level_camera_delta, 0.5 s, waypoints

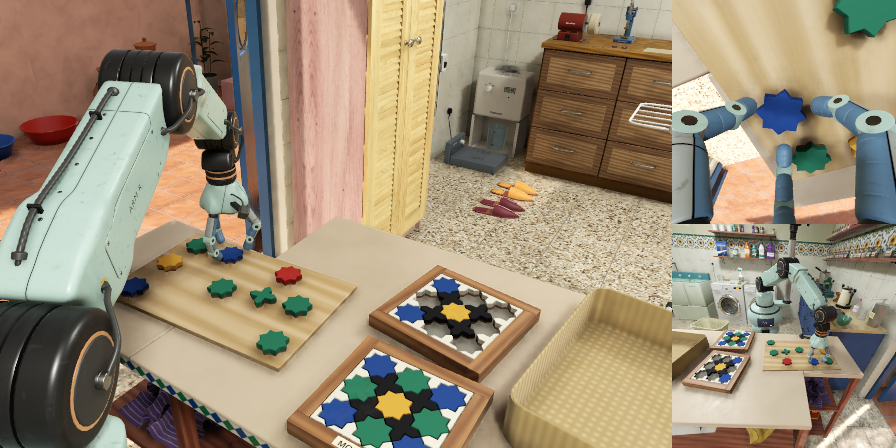R -225 597 1004, 0 100 0, -100 0 -9, 59, tips 0 -38 146, 33 18 147, -32 19 146. Base. Camera 641, 0 48 88, 100 0 0

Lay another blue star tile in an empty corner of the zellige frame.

R500516500500501500501t500501500i500500500m501499500 B500500500
